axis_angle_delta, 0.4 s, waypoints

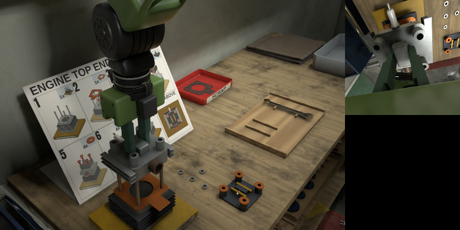R 568 116 202, 0 0 -100, 34 -94 0, 26. Base. Camera 66 285 614, 76 -37 -54, -44 -90 -1

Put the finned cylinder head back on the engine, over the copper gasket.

position: 0.0 0.0 -4.4; rotation: -0.21 0.98 0.01 0.1; gripper: 0.0
base: 0.0 0.0 0.0
